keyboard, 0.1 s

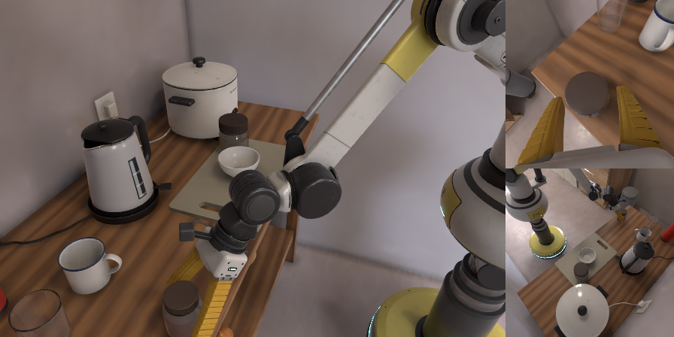R -122 607 403, -49 83 -28, -50 0 86, 99. Camera 644, 0 57 82, 100 -1 0

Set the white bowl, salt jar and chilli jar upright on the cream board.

> x1
